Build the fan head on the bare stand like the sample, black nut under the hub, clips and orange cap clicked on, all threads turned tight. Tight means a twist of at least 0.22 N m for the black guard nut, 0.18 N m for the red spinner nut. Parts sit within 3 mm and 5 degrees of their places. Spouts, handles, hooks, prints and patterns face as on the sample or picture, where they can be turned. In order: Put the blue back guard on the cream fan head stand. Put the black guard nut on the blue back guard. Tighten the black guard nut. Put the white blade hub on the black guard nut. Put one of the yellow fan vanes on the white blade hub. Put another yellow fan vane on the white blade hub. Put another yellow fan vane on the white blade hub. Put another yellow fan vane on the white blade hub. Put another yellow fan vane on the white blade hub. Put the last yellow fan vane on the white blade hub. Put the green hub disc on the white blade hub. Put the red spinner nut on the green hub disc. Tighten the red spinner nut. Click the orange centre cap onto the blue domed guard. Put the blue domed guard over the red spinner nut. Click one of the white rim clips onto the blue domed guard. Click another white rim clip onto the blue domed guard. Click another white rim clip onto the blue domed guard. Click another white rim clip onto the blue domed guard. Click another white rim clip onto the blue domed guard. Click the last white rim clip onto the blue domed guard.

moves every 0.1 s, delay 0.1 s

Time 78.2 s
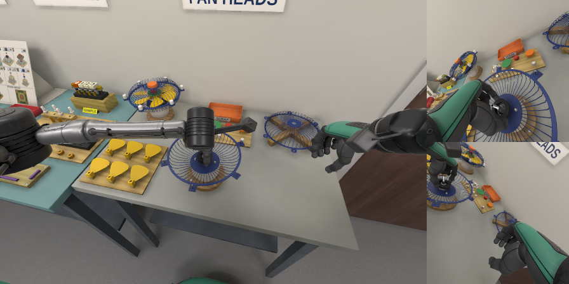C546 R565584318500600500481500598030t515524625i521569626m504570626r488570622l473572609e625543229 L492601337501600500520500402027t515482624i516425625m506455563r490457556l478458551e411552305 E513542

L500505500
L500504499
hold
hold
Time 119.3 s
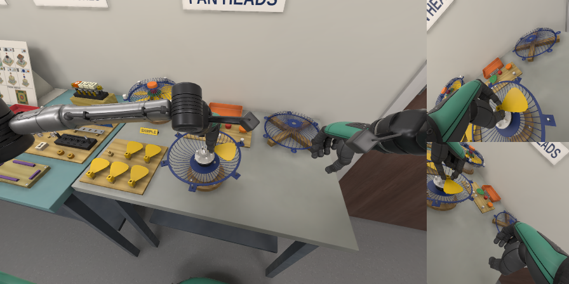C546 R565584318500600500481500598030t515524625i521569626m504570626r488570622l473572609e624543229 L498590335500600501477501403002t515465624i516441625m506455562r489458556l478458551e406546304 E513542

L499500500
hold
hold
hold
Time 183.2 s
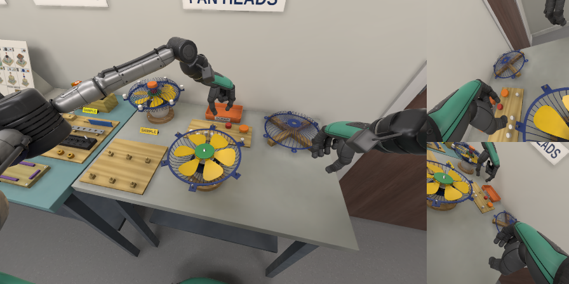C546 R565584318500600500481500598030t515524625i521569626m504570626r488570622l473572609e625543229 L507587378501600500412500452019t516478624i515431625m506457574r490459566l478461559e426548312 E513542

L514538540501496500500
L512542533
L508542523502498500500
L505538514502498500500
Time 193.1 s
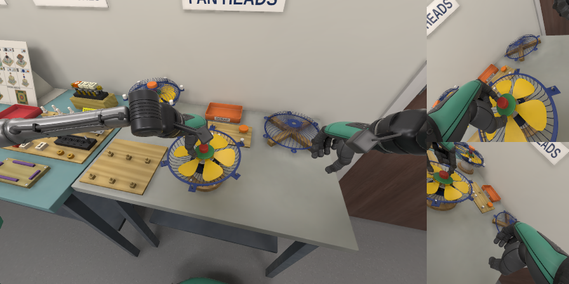C546 R565584318500600499481500598030t515524625i521569626m504570626r488570622l473572609e624543228 L487591335504600505453507412020t516477625i514426626m507457574r490459566l478461560e389545289 E513542

L522499494l501500500
L521500480i502505500e512503512
L521499495i502509499e514502514
L524497525i502513499e525503522
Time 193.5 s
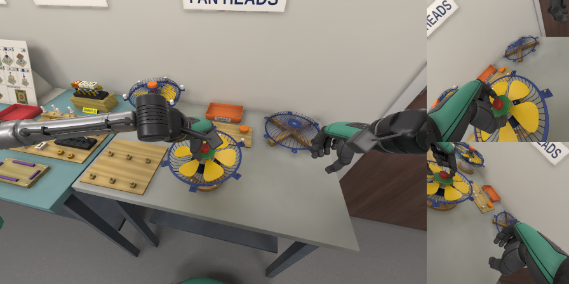C546 R565584318500600499481501598030t515524625i521569626m504570626r488570622l473572609e625543228 L492591331504600506454507412023t516477625i514421626m507457574r490459566l479461560e394546293 E513542

L510497529i500504499
L488500511i500499500
L479500507i499497500
L481500517t494500499
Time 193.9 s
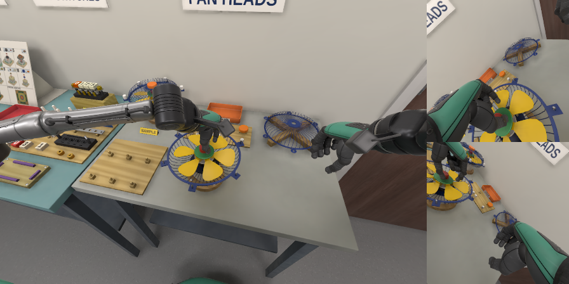C546 R565584318500600500481500598030t515524625i521569626m504570626r488570622l473572609e624543228 L496590339504600505453506412017t520477625i516432625m507457574r490459566l479461560e397547297 E513542

L479501504t490497499
L474503477t489488498
L490503472t496493499
L513500489t501498500
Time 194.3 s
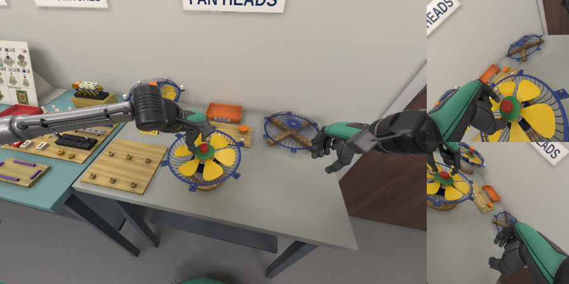C546 R565584318500600500481500598030t515524625i521569626m504570626r488570622l473572609e625543229 L487591337504600505453507412019t513478624i515430625m507456574r490459566l479461560e390545290 E513542

L522499492t503501500
L520500480i501504500
L520499495t501501500
L523498525i502511499e524502522
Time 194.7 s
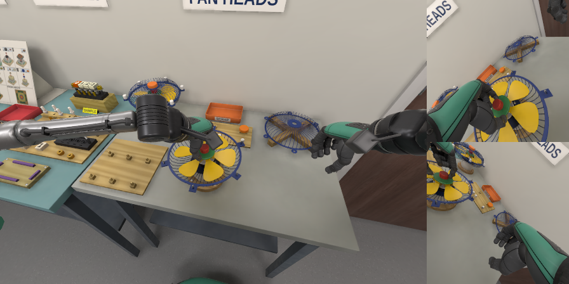C546 R565584318500600499481501598030t515524625i521569626m504570626r488570622l473572609e624543228 L492591331504600506454507412022t515476624i514422626m507456574r490459566l479461560e393547293 E513542

L510497530i501504499
L488500511i500500499
L479500507i500498500
L481500517t494500500
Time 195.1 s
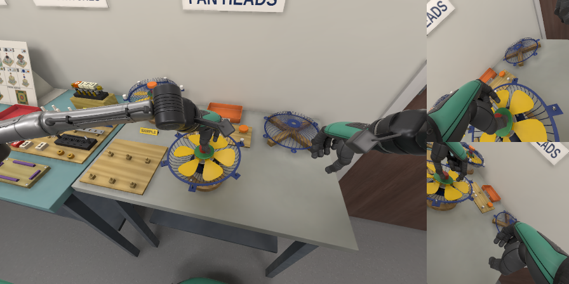C546 R565584318500600500481500598030t515524625i521569626m504570626r488570622l473572609e624543228 L496591339504600505453506412018t520477624i516431625m507457574r490459566l479461560e397547297 E513542

L479501504t491496500
L474504477t489488499
L490503472t496493499
L513500489t501499500
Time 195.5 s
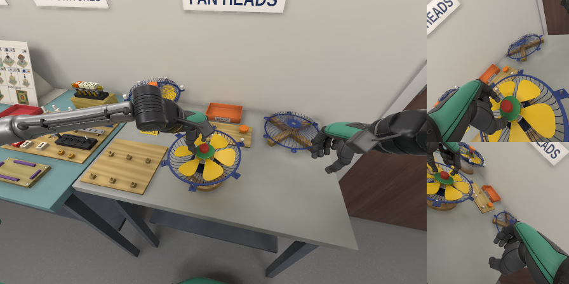C546 R565584318500600499481500598030t515524625i521569626m504570626r488570622l473572609e625543228 L486592335504600505453507412019t513477624i515430625m507457574r490459566l479461560e389545289 E513542

L522499491
L520499480i501504500
L520499495i501508500
L523498526i501511499e525504522
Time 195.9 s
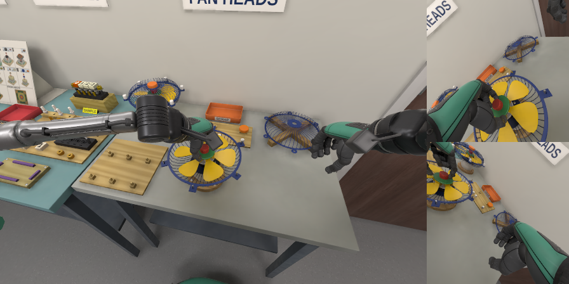C546 R565584318500600499481501598030t515524625i521569626m504570626r488570622l473572609e624543228 L492591331504600506453507412022t514476624i514422626m507456574r490459566l479461560e393547293 E513542

L510497530i500503500e514498513
L488500511i500499500
L479500507
L481500517
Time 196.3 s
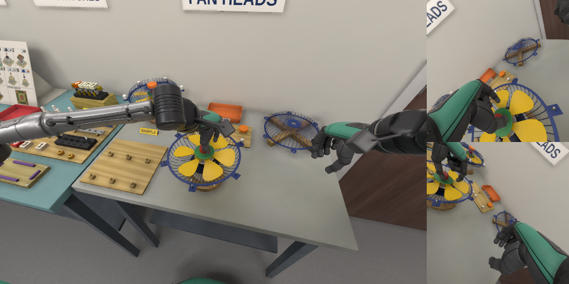C546 R565584318500600500481500598030t515524625i521569626m504570626r488570622l473572609e624543229 L495591339504600505453506412019t521478625i515430626m507457574r490459566l479461560e396547296 E513542

L479501504t491497499
L474503477t489488499
L489504472t495492499
L512500489t500498500
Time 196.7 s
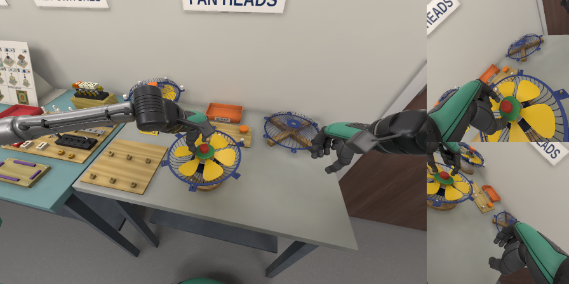C546 R565584318500600500481500598030t515524625i521569626m504570626r488570622l473572609e625543229 L487591337504600505453507412020t514478624i515430626m507456574r490459566l479461560e390545290 E513542

L522499491t502501500
L520500480i501504499
L519500495i502508499e515503514
L523498526t501500500i502510499e526501523
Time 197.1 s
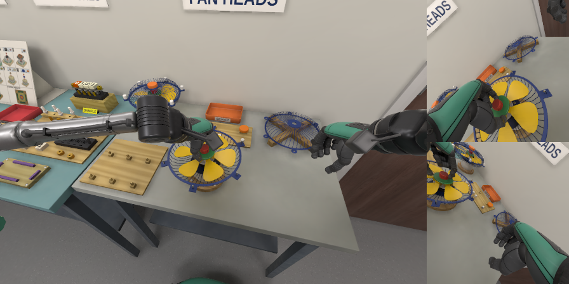C546 R565584318500600499481501598030t515524625i521569626m504570626r488570622l473572609e624543228 L492592331504600506453507412022t514476624i514422626m507456574r490459566l479461560e393547293 E513542

L510497530i501503500e515500513
L488499511500500500500i499500500
L478500506i499498500
L481500517t494501500
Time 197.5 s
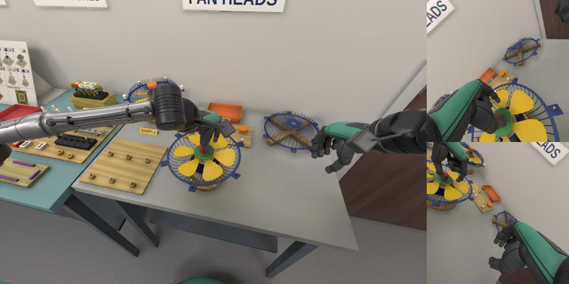C546 R565584318500600500481500598030t515524625i521569626m504570626r488570622l473572609e624543228 L496591339504600505453506412017t520476624i516431625m507457574r490459566l479461560e397547297 E513542

L479501505t490498499
L474503477t488489499
L489504472t495492499
L512500489t500498500
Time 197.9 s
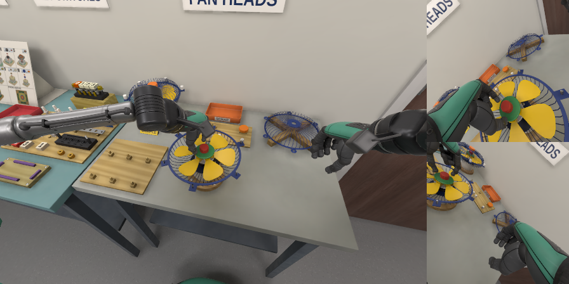C546 R565584318500600499481500598030t515524625i521569626m504570626r488570622l473572609e625543228 L486592335504600505453507412019t513477624i515429625m507456574r490459566l479461560e390545289 E513542

L522499491t502500500
L520500480i501504500
L519499495t502501500i502508499e515503514
L523497526i502511499e524502522
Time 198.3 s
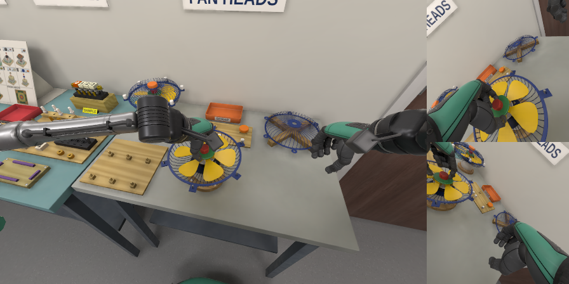C546 R565584318500600499481501598030t515524625i521569626m504570626r488570622l473572609e624543228 L493592330504600505453506412020t514476624i514425626m507457574r490459566l479461560e395548295 E513542

L510497530i501503500
L488500511i500499500
L479501507
L481500518t494500500i499499500
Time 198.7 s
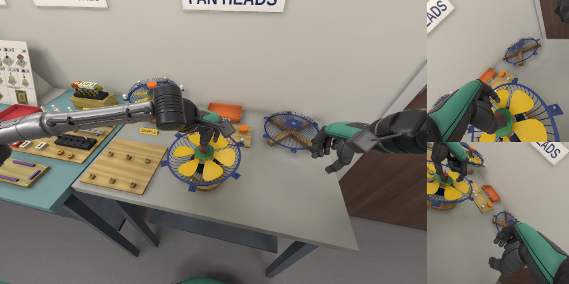C546 R565584318500600500481500598030t515524625i521569626m504570626r488570622l473572609e624543228 L496591339504600505453506412018t520477624i516431625m507457574r490459566l479461560e397547297 E513542

L487500521t489497500
Lt488489499
L499501508t492484498
Lt498489498
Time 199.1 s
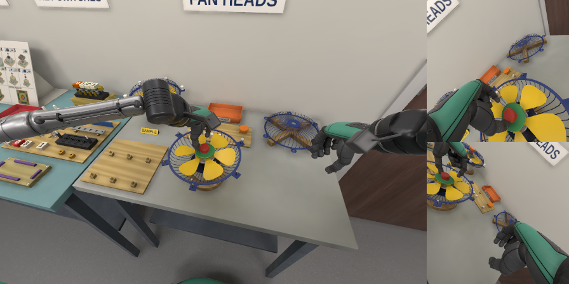C545 R565584318500600500481500598030t515524625i521569626m504570626r488570622l473572609e625543229 L491591345504600505453506412023t513482625i515430625m507457574r490459566l479461560e396546296 E513542

Lt502498500
Lt504502501
Lt503504501
L500500498t503503501
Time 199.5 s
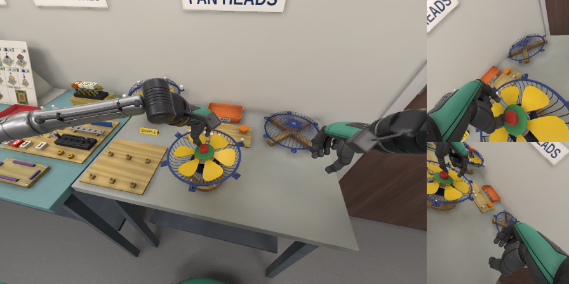C546 R565584318500600500481500598030t515524625i521569626m504570626r488570622l473572609e624543229 L491591345504600506453507412015t513474624i515430625m507457574r490459566l479461560e395546296 E513542

L500500497t503504500
hold
Lt503505501
Lt503505501
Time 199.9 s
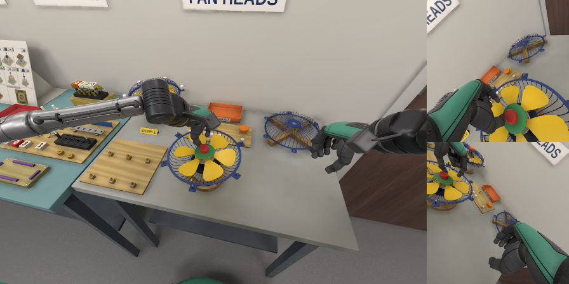C546 R565584318500600500481500598030t515524625i521569626m504570626r488570622l473572609e625543228 L491591344504600506453507412016t514474623i515430625m507457574r490459566l479461560e395546295 E513542

Lt504505501
Lt504505501
hold
Lt504504501
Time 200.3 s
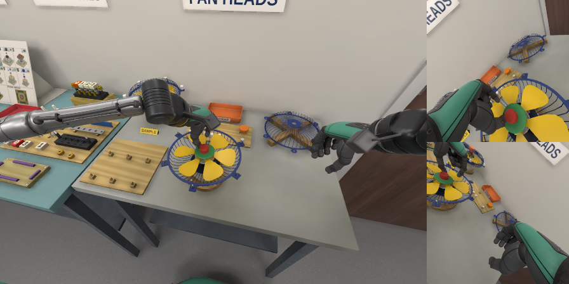C546 R565584318500600500481500598030t515524625i521569626m504570626r488570622l473572609e625543229 L491591344504600506453507412018t514476624i515430625m507457574r490459566l479461560e395546295 E513542

L497500490t505504501
L485501469
L485502460
L503500479t500499500
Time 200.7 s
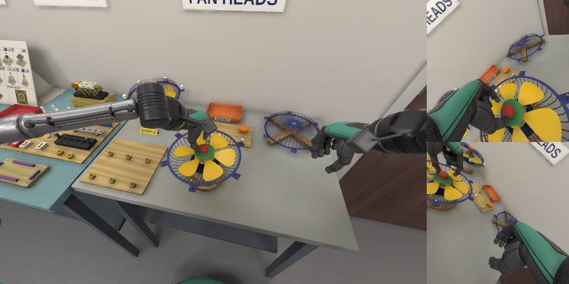C546 R565584318500600499481501598030t515524625i521569626m504570626r488570622l473572609e624543228 L488591339504600506453507412021t517480625i515430625m507457574r490459566l479461560e391545291 E513542

L518500493t497497499
L521501485i502507499
L519501486i502510499e512503512
L522499512t499499500i502513499e521502519
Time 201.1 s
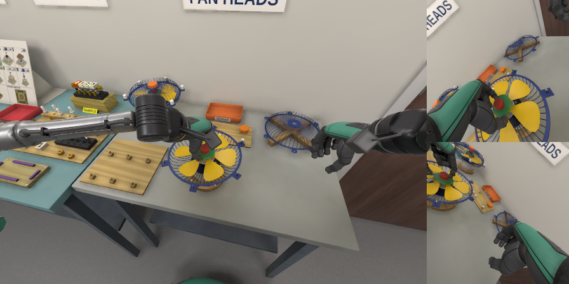C546 R565584318500600499481501598030t515524625i521569626m504570626r488570622l473572609e624543228 L493591330504600505453507412023t516477624i514422626m507457574r490459566l479461560e395547294 E513542

L517496532
L496499520i500499500
L480501507
L480499513
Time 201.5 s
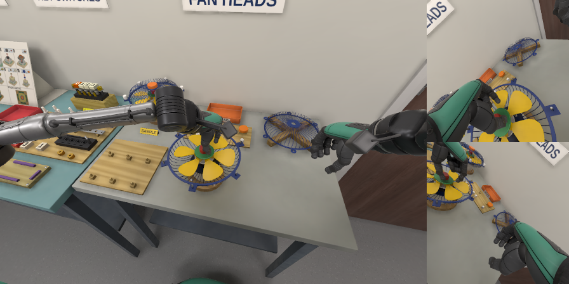C546 R565584318500600500481500598030t515524625i521569626m504570626r488570622l473572609e624543229 L497591339504600505453506412017t517476624i515432625m507457574r490459566l479461560e398548298 E513542

L482500512t493499500
L476502488t491493499
L482504470t493490498
L503501481t499497499
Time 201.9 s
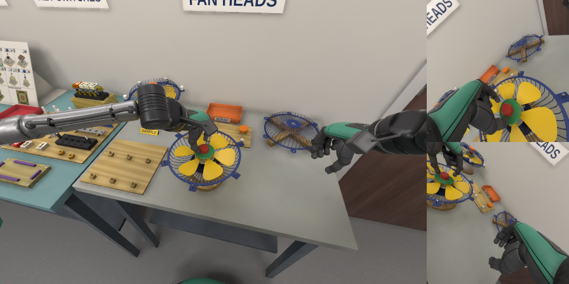C546 R565584318500600500481500598030t515524625i521569626m504570626r488570622l473572609e625543229 L487592336504600505453507412019t514477624i515430625m507456574r490459566l479461560e389545289 E513542

L519499492t502500500
L522500484
L520500485i502509500
L522499513i502513499e520503519
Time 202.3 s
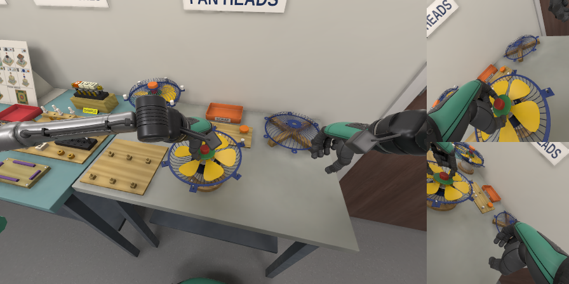C546 R565584318500600499481501598030t515524625i521569626m504570626r488570622l473572609e624543228 L493592331504600505453507412022t515476624i514422626m507456574r490459566l479461560e395548294 E513542

L516497532i501506499e521498519
L496499520i500499500e500497501
L481500507
L480499513
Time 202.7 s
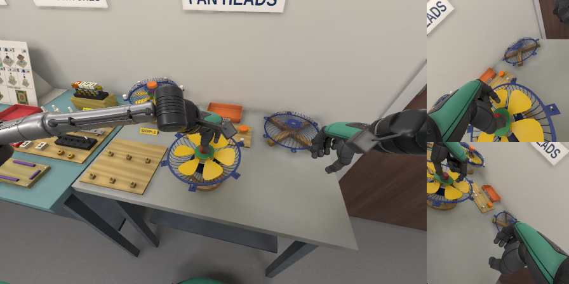C546 R565584318500600500481500598030t515524625i521569626m504570626r488570622l473572609e624543229 L496591339504600505453506412017t517476624i516432625m507457574r490459566l479461560e398547298 E513542

L482499512t493499500
L477501488t490493499
L482503470t492490499
L502502481t499497500
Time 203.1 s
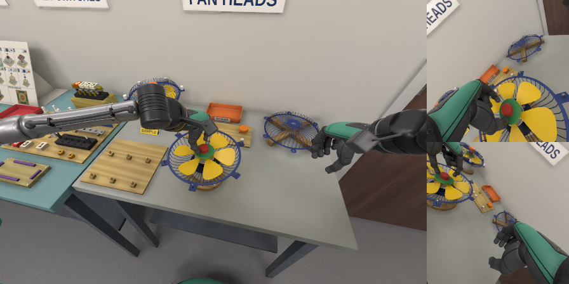C546 R565584318500600500481500598030t515524625i521569626m504570626r488570622l473572609e624543229 L488591339504600505453507412020t515479625i515430625m507456574r490459566l479461560e392546292 E513542

L519499492t502500500
L521500484i501506499
L520500485i502509499
L523499513i502513499e520503519
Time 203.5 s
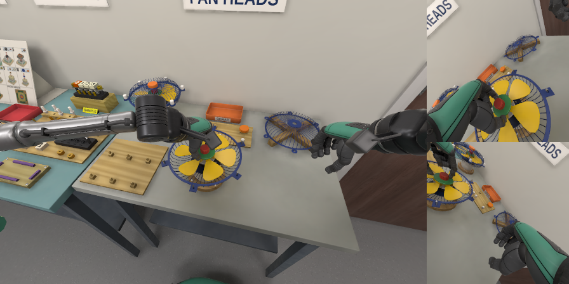C546 R565584318500600499481501598030t515524625i521569626m504570626r488570622l473572609e625543228 L492591332504600506454507412023t514476624i513420626m507456574r490459566l479461560e393547293 E513542

L517497532i501508499
L497498519i500501500
L481500506i500498500
L480499513
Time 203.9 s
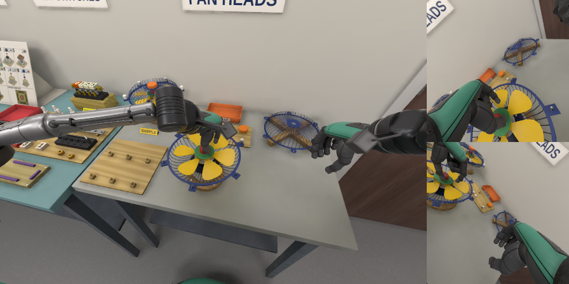C546 R565584318500600500481500598030t515524625i521569626m504570626r488570622l473572609e624543229 L497591339504600505453506412017t517476624i515433625m507457574r490459566l479461560e398548298 E513542

L486499516t493500500i500498500
L491500499t489495499
L495501485t487490499
L501502486t492490498
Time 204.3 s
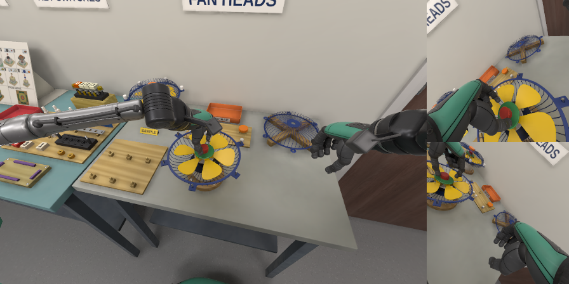C545 R565584318500600500481500598030t515524625i521569626m504570626r488570622l473572609e624543229 L491591341504600505453507412024t518483625i515430625m507456574r490459566l479461560e394547295 E513542

L503501493t500498500
Lt503501500
L501499499
hold
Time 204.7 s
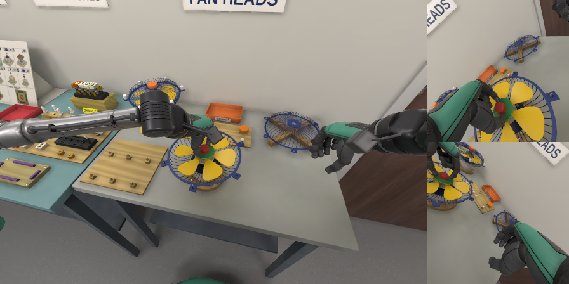C546 R565584318500600500481500598030t515524625i521569626m504570626r488570622l473572609e625543229 L492592336504600506453507412017t513476624i515430625m507456574r490459566l479461560e394547294 E513542

hold
hold
hold
L500500501
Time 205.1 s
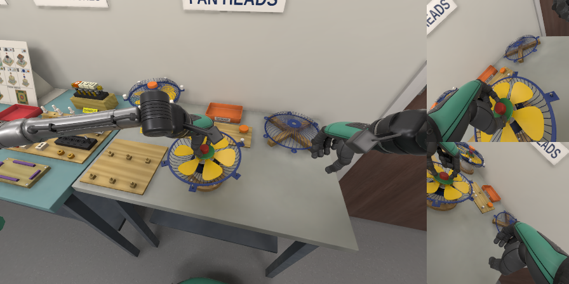C546 R565584318500600500481500598030t515524625i521569626m504570626r488570622l473572609e625543229 L492592336504600505453507412018t515477624i515430625m507456574r490459566l479461560e394547294 E513542

L500501502
L500501502
hold
hold
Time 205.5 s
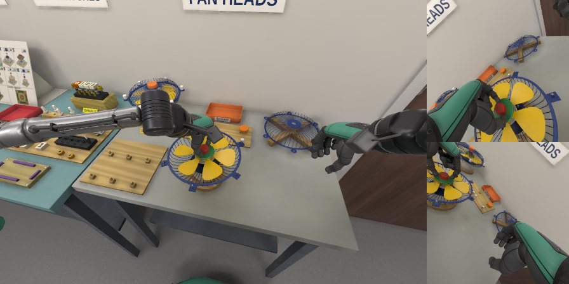C546 R565584318500600500481500598030t515524625i521569626m504570626r488570622l473572609e625543229 L492592337504600505453507412019t515477624i515430625m507456574r490459566l479461560e394547294 E513542

hold
Lt500496500i500503500
hold
Lt500496500i500504500
Lt500496500i500504500
hold
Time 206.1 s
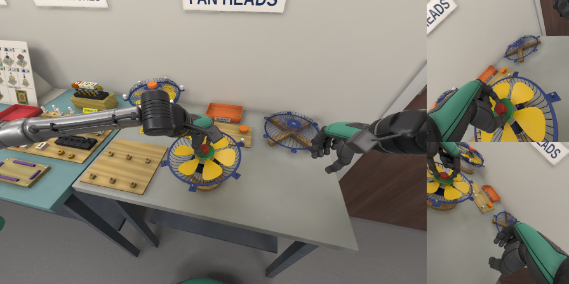C546 R565584318500600500481500598030t515524625i521569626m504570626r488570622l473572609e625543229 L492592337504600505453507412014t515474624i516433625m507457574r490459566l479461560e394547294 E513542

Lt500501500i500504500
Lt501489497i501511497m500500499r500500499l500500499
Lt503474491i504524490m500500497r500500497l500500497
Lt504462483i506535482
Lm500500497r500500497l501500497
Lt504465485i505532484m500500497r500500497
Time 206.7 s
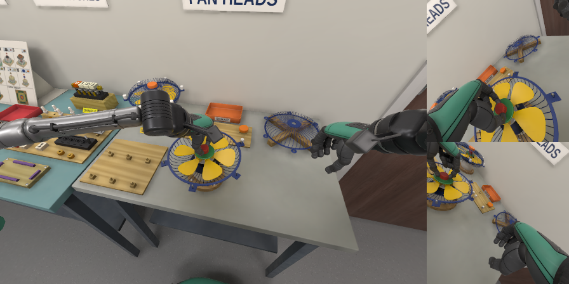C546 R565584318500600500481500598030t515524625i521569626m504570626r488570622l473572609e625543229 L492592337504600505453506412009t516471624i517437625m507456572r490459563l479461557e394547294 E513542

Lt503473490i503525489m500500497l501499498
Lt502481494i502518494m500500497r500500497l500500498
Lt501483495i501515495m500500497l500500498
Lt502479493i501519493m500500497r500499497l500500498
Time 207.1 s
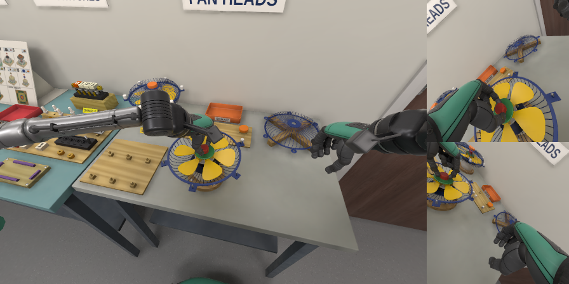C546 R565584318500600500481500598030t515524625i521569626m504570626r488570622l473572609e625543229 L492592337504600505453507412009t516471624i517437625m507456568r490459560l479460555e394547294 E513542

L500500500500506500500t502483495i502516495m500500497l500499498
L499499500500517500500m500500497r500499498
L498499501500525500500m500499498r499499498l500499499
L499500501500527500500t500481494i502518493m500499498l500499499
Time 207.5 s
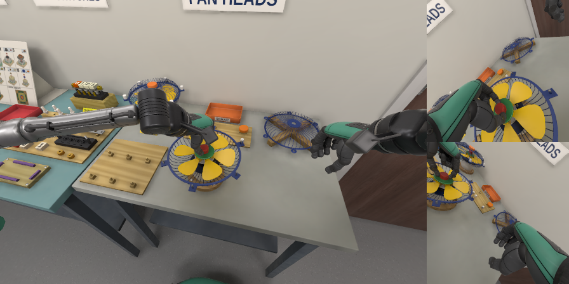C546 R565584318500600500481500598030t515524625i521569626m504570626r488570622l473572609e624543229 L492592337504600505439506421010t518471624i516436625m507456564r490458557l479459552e391546292 E513542

L500500501500527500500t498478492i503522491r499499499
L500500501500528500500t497474490i505526489e496493498
L500499501500528499500t497471488i506529487r500499500
L500499501500528499500t497467486i506532485
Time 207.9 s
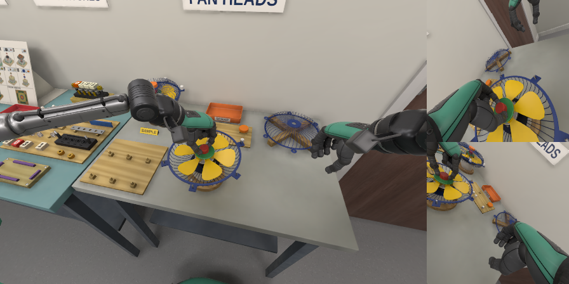C546 R565584318500600500481500598030t515524625i521569626m504570626r488570622l473572609e625543229 L492592337505600503413506452009t520470624i515436625m507455562r490458556l478459551e390543291 E513542

L500499501501528500500t497464484i507535482
L501499501501529500500
L501499500500529499500t495465483i507536481
L501499500500529499500
